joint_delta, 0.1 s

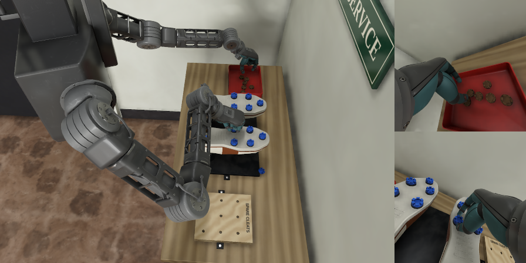R joints 35 29 -67 114 0 -94 92, 486 -67 168, 16 9 -98, 91 -40 11, 9, tips 9 30 123, 18 62 125, 7 45 62, -10 43 55. L joints 41 24 -33 53 26 -48 19, 707 323 72, 0 0 -100, -100 -9 0, 22, tips 15 -21 125, 15 -72 126, 7 -43 74, -10 -40 66. Torso joints 432. Base. Camera 153 -757 1107, 16 60 -79, 96 -27 -1

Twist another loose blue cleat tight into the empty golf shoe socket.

R499499499497496500504491t513518495i501484494m500499501r500500500 L500501500504501498498501t500500500i501501500m500500500r500500499 B500500500
